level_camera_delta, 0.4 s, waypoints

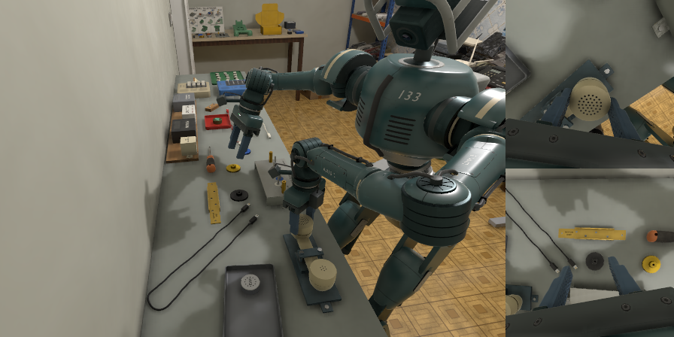R -53 453 829, -32 94 -14, -41 0 91, 58. L 122 556 620, 1 100 0, 69 0 72, 56. Base. Camera 629, -1 53 85, 100 1 0

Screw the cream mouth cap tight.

R500500500 L500499500499474500515
